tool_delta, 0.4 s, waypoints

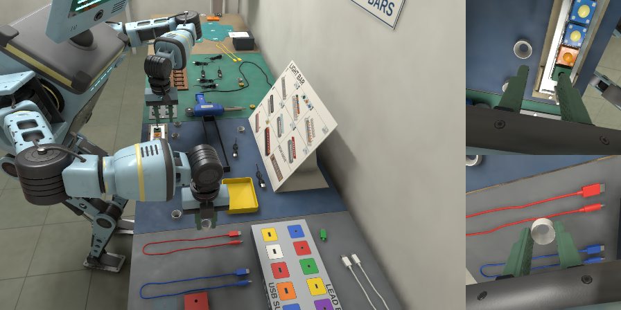R -41 681 499, 0 100 -1, 99 0 16, 27. L -226 683 968, 0 100 -1, -99 0 -17, 36. Base. Camera 770, 3 66 75, 100 -4 0

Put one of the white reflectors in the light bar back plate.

R626440499501501500496 L429452519499499500500
